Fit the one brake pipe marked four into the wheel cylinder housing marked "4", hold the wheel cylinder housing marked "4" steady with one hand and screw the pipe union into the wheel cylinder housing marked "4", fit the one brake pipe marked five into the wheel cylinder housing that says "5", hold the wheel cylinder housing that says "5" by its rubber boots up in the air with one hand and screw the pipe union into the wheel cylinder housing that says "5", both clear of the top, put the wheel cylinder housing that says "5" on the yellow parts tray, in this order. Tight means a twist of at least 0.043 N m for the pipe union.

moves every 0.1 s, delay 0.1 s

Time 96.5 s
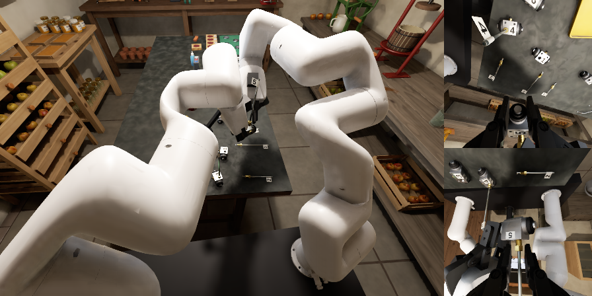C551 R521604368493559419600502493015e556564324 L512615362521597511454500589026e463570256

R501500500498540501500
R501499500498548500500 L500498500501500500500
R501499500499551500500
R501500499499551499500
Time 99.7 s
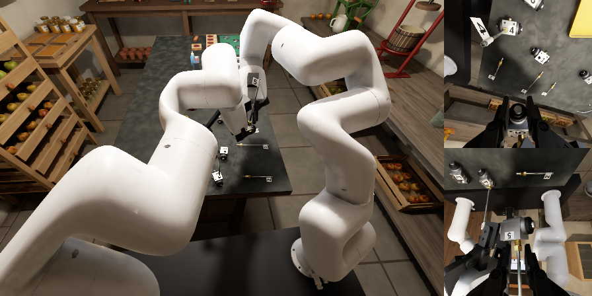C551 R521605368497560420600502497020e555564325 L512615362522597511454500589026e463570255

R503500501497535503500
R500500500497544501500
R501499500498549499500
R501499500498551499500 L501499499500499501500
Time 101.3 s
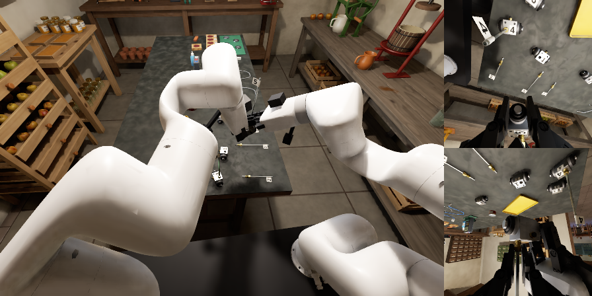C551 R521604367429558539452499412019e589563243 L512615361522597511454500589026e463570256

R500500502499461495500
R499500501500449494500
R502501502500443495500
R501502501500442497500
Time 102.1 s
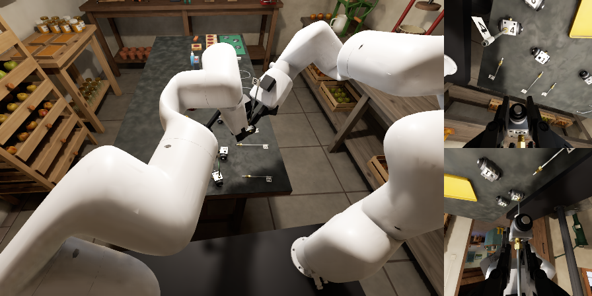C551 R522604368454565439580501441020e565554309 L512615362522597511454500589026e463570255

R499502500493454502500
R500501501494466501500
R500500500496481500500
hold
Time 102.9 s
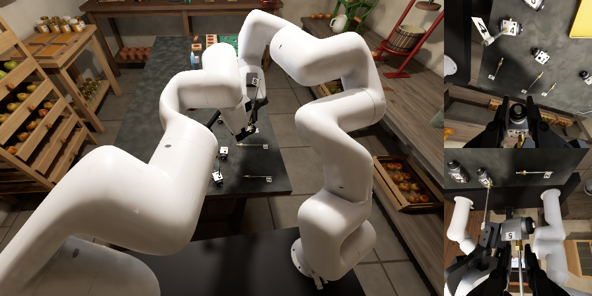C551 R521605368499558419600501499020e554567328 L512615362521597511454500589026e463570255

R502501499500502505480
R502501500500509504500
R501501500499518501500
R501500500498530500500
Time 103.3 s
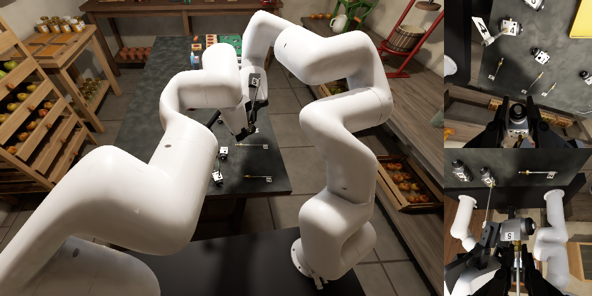C551 R522605368489558419599506490011e558563324 L512615362522597511454500589026e463570255

R501499500498539499500
R501499500499542499500
R500499499499543499500
R500500499498543499500
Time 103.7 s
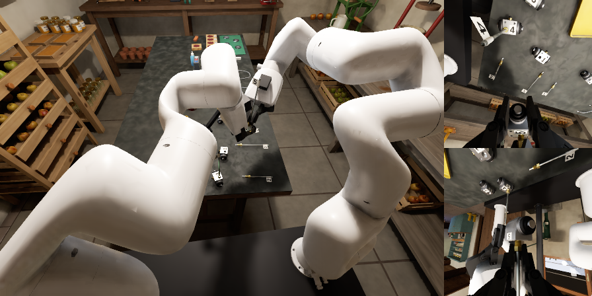C551 R522605368448556436579504439010e570552305 L512615362522597511454501589026e463570255

R501500499498543499500
R500500499499543499500
R500499498499543499500
R500499498499541499500
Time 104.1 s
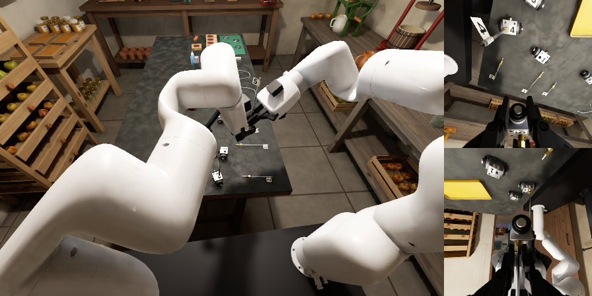C551 R522605368420555478528502404010e586550274 L512615362522597511455501589026e462570256

R500500498499540499500
R499500498499537499500e511526437
R499500498499534500500
R499500499500528500500
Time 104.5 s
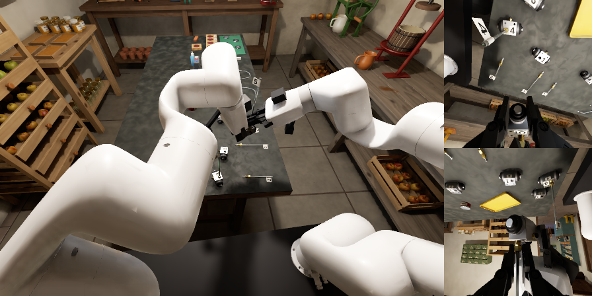C551 R522605368421556523472500404010e591560248 L512615362522597511455500589026e463570256

R499500498500520500500
R500500499500510500500
R499499499500502500510
R498499500500489498500
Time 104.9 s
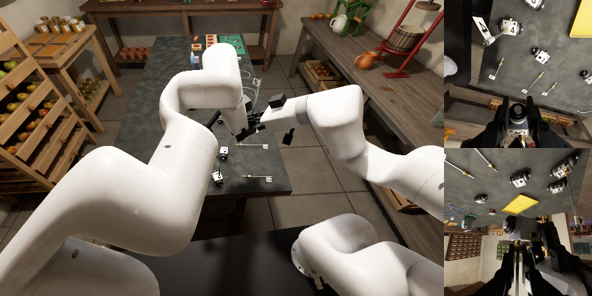C551 R522605367429557542449500414010e589565241 L512615361522597511454500589026e463570255

R498499500500476496500
R500500501500461495500
R500500501500449494500
R501501502500444494500
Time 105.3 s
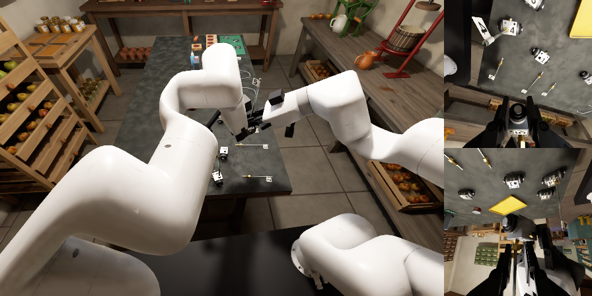C551 R521604367421561510490502401021e589554262 L512615362522597511454500589026e463570255

R501501501501443496500
R501501501501441498500
R500501501499441500500
R498501500496441501500
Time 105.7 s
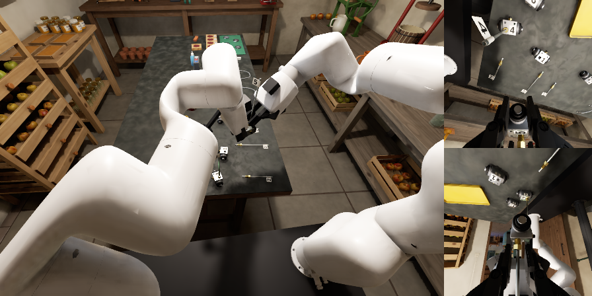C551 R522604368442566452566504425021e572551299 L512615362522597511454500589026e463570255

R499502500494443501500
R500501500494453501500
R499501500495466500500
R501500501497481499500
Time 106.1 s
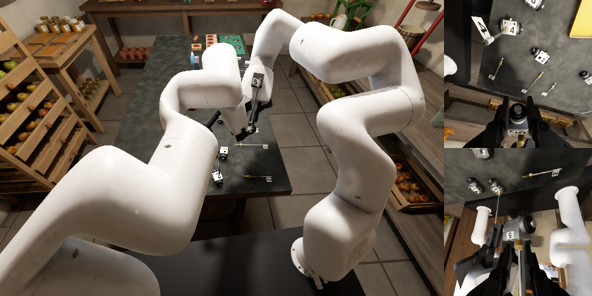C551 R521604368489561422599503488021e556563323 L512615362521597511454500589026e463570255

hold
hold
hold
R500501500498510503480
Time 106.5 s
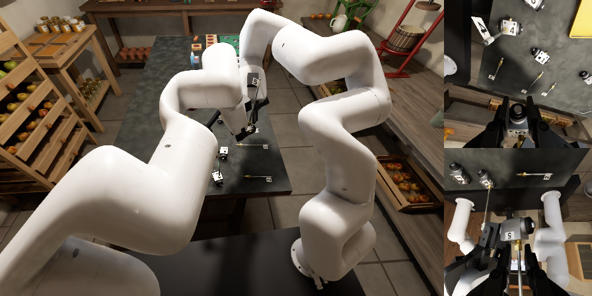C551 R521604368498560420600502499021e554565326 L512615362521597511454500589026e463570256

R502501500497521505500
R505500501498535503500
R500500500498544500500
R500499500498550499500
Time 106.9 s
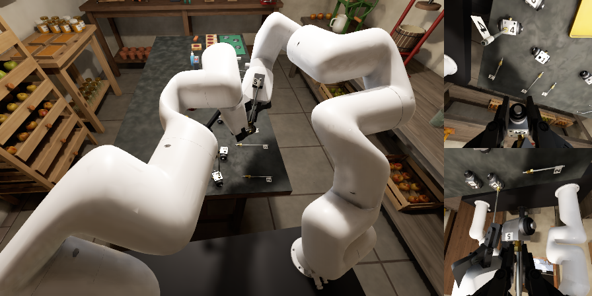C551 R522605368467557425593505463011e564556314 L512615362522597511454501589026e463570255

R501500500497550499500
R501499499497551499500
R500499499498550499500 L501500500501499502500
R500499498498549498500 L501500499
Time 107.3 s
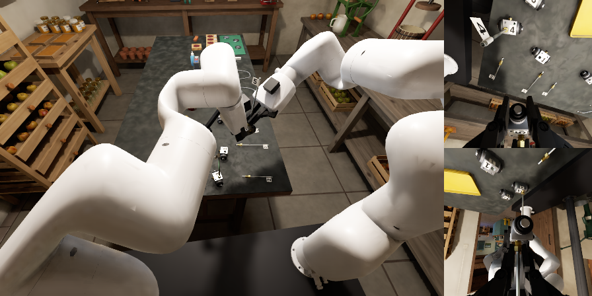C551 R522605368425555465543501410010e582549282 L512615362523597511454501589026e462570256

R499500498498548498500
R499499498499546499500
R499500498499542499500
R500500499499534499500
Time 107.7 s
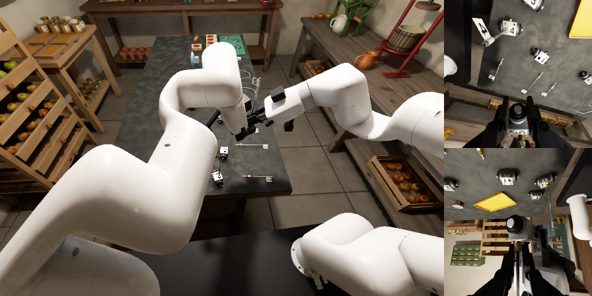C551 R522605368420557518477499403010e590559250 L512614362521597511454500589026e463570256

R500500499500524499500
R500500499500513499500
R499500499500503499510 L500500500500500500500
R499499500500489499500
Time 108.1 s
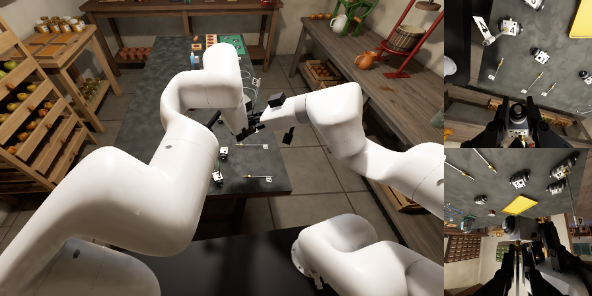C551 R522605368430558541449499414010e588564241 L512615361521597512454499589026e463570255

R498499500499475497500
R499500501499461495500
R499500501499449494500
R502502502500444495500 L499500501500500499500
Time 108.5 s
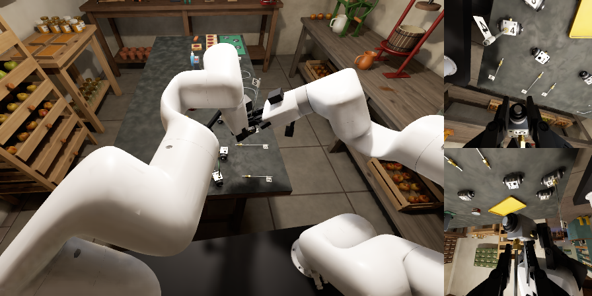C551 R521604367422562508490501401020e588553263 L512615361521597511454499589026e463570255

R502501501500443497500
R501501501499442500500
R500502501498441501500
R499502500496441502500
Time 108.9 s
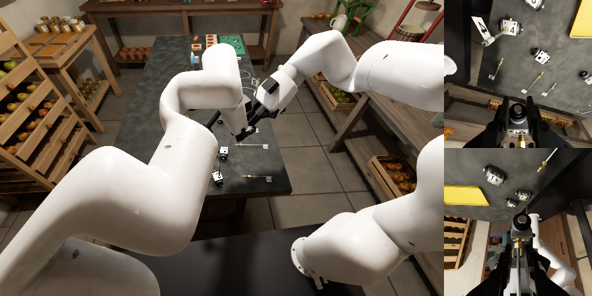C551 R522604368442565451566501425020e571551301 L512615362521597511454500589026e463570255

R498501500494443502500
R499502500493453502500
R500501500494466501500
R501500500496482500500
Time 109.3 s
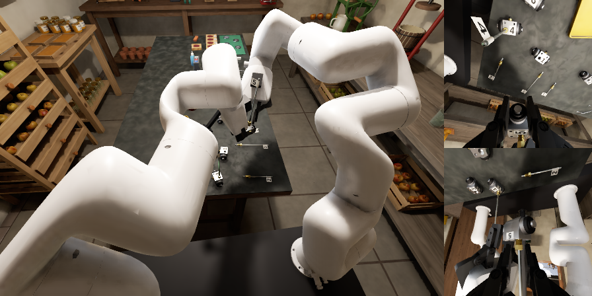C551 R521605368490560421599502488020e556564325 L512615362521597511454500589026e463570255

L501499500
hold
hold
R501502500500499502500 L499499500
